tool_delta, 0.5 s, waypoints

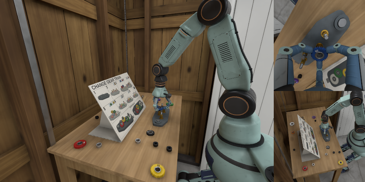R 139 348 744, 1 100 -1, -99 1 10, 39, tips 0 -27 132, 23 14 132, -24 14 131. Base. Camera 404, -1 29 96, 100 2 0

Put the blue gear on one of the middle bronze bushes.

R500500521500500500486t500509496i489495494m512493493
